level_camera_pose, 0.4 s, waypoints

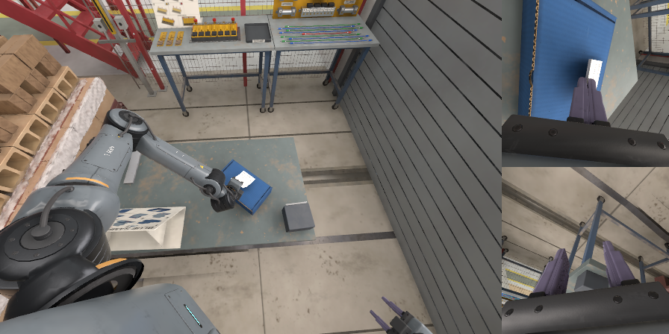R 435 743 -141, -6 90 44, -70 27 -66, 50. L -61 756 317, 17 76 63, 49 -62 61, 0. Base. Head 41 62. Camera 892, 0 88 47, 100 0 0
R609686215494590544430527434050 L485689329517576563549438561000 B500500500 E500500

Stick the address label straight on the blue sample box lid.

L483696328517576563549438561000
